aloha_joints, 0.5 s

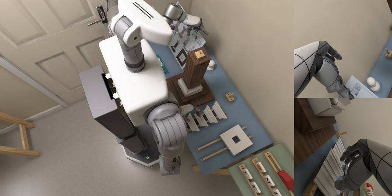R joints -6 19 -73 91 -59 -83 68, 324 -114 731, 25 -52 -82, 97 16 20, 54, tips 13 16 134, 25 86 135, 6 86 135, -11 87 131. L joints 10 76 -45 122 13 -16 50, 540 303 992, 31 -21 -93, -76 53 -37, 71, tips 9 10 133, 17 -108 136, 7 -47 80, -11 -44 71. Torso joints 852. Base. Camera -9 -349 1997, 8 36 -93, 92 -39 -8
[0.173, 1.319, -0.786, 2.127, 0.227, -0.273, 0.874, 0.69, 0.009, 0.010, 0.133, 0.017, -0.108, 0.136, 0.007, -0.047, 0.080, -0.011, -0.044, 0.071, -0.112, 0.328, -1.266, 1.588, -1.023, -1.452, 1.193, 0.52, 0.013, 0.016, 0.134, 0.025, 0.086, 0.135, 0.006, 0.086, 0.135, -0.011, 0.087, 0.131, 0.852, 0.000, 0.000, 0.000]

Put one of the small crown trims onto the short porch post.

[0.174, 1.318, -0.786, 2.129, 0.226, -0.277, 0.874, 0.69, 0.008, 0.010, 0.133, 0.017, -0.112, 0.134, 0.007, -0.047, 0.079, -0.011, -0.043, 0.071, -0.107, 0.128, -1.248, 1.326, -1.069, -1.667, 1.189, 0.52, 0.013, 0.016, 0.134, 0.025, 0.086, 0.135, 0.006, 0.086, 0.135, -0.011, 0.087, 0.131, 0.852, 0.000, 0.000, 0.000]
